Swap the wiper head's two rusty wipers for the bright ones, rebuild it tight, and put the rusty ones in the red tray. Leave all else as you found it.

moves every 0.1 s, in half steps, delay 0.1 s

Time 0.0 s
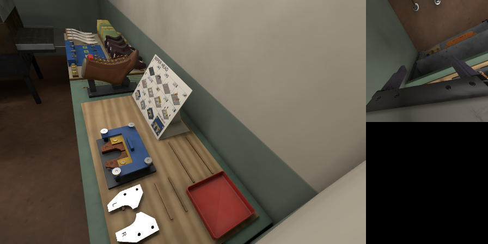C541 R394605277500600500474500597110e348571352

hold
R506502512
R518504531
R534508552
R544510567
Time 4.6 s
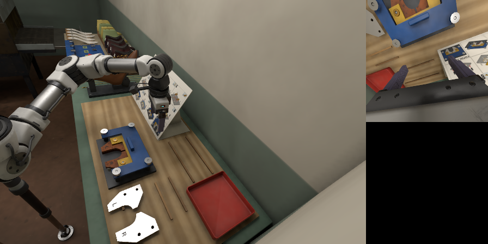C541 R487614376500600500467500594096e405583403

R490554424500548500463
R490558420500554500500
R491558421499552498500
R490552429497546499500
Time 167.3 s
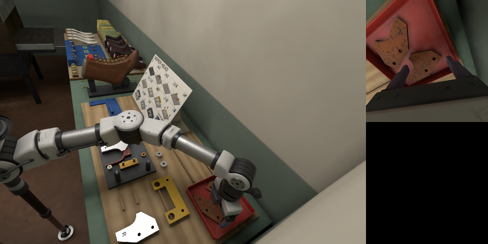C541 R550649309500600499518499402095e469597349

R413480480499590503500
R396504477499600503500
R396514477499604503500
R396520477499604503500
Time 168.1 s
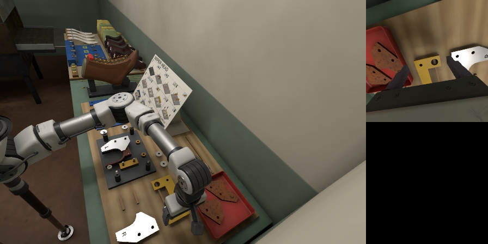C541 R514645301500600500407500463095e458596371

R410518479501580502500
R423514481500562500500
R436512486498546501500
R464508491499526503500
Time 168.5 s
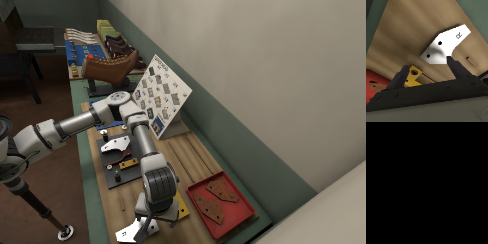C541 R495648296500600501402500519095e454598376

R487504496
hold
hold
R498510501497500499500
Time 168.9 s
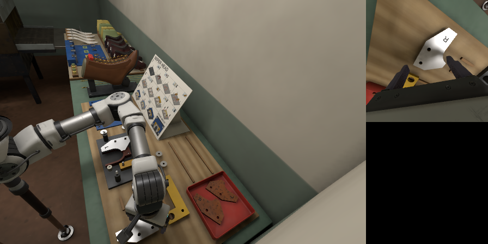C541 R490649295499600501405499530095e454599377

R496522502e498522505
R497526504
R499522503
R500512500
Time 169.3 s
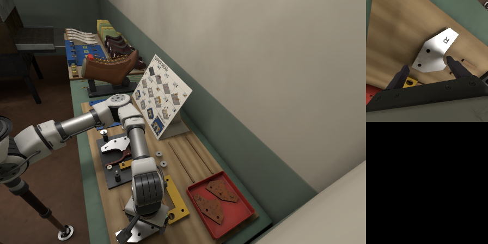C541 R490652296500600500405500530095e453603378

hold
hold
R498500501500500500460
R498500501500500500460
R500500500500500500460
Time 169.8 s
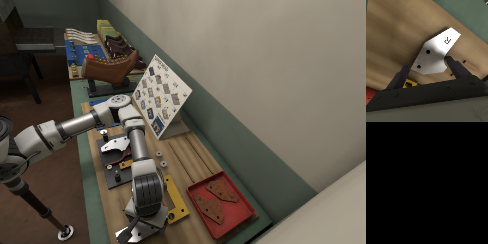C541 R490654296500600499405500530095e453603378

hold
R500500500500500500460
R500500500500500500490
R500500500500500500490
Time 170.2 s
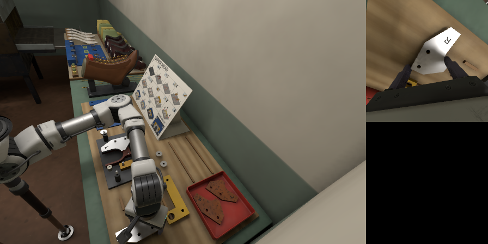C541 R490654296500600499405500530085e453603378

R500500500500500500490
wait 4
R501476502
R499450507
R490426523
R480420544
R468430573
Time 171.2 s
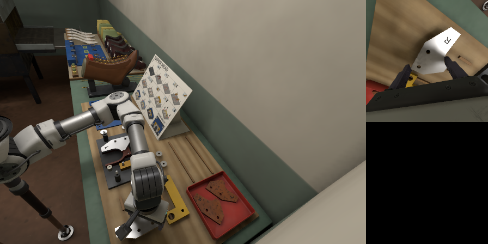C541 R489646298500600500405500530085e452599380

R458450594e413462567
R453470605e396470574
R450482609e393492571
R449490610e384494564
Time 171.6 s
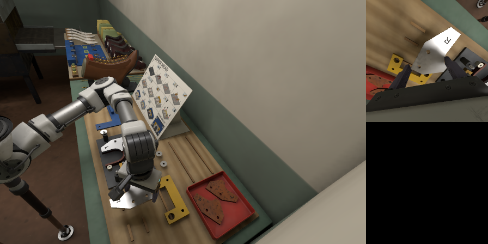C541 R483636312500600500405500530085e435592392

R451492611e375484555
R450494609e378498547
R452500603e381502536
R459514591e391496525
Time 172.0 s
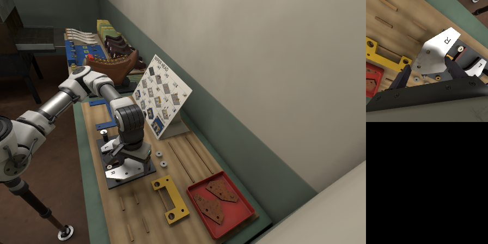C541 R471634337500600499405500531085e411592404

R466524574e412504516
R478534549e444520513
R488540529e471526508
R495526512e488514504
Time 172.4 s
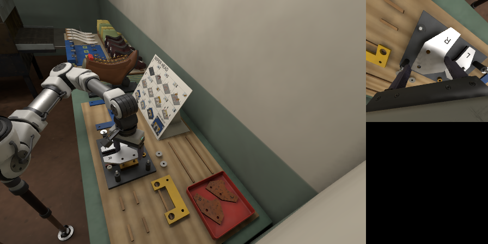C541 R464639353500600499405500530085e393594407

hold
R500498500
hold
hold
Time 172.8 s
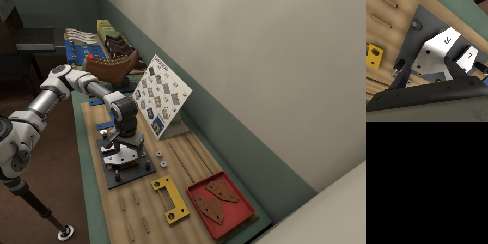C541 R463643354500600500405500530085e391596408

R501500497
R501504497
R502508499
R500510500
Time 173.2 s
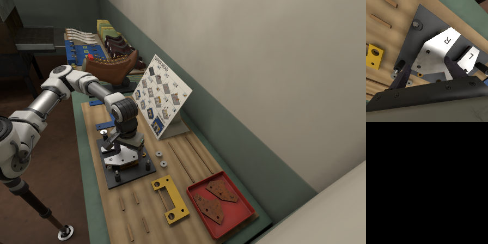C541 R464644354500600500405500530085e392596408

R499508498
R499508498
R500508500
R500510500
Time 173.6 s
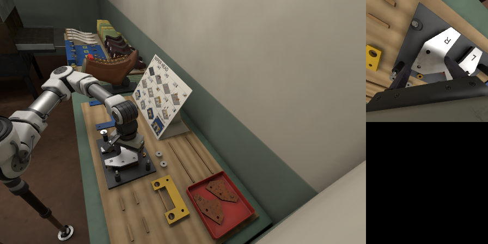C541 R464646354500600500405500530085e392597408

R500508500
R499508498
R498508501
R500510500500500500510
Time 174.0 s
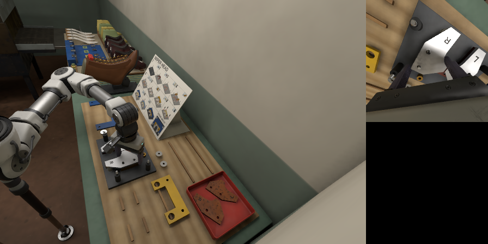C541 R464648354500600500405500530085e392598408

R500506500
hold
hold
hold
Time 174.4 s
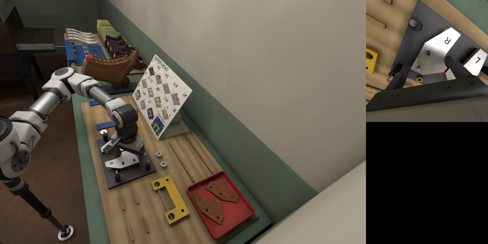C541 R464649354500600500405500530095e392599408

hold
R501478502500494500500
R500454504500480500460
R501446515500446500460
R502454526500410500460
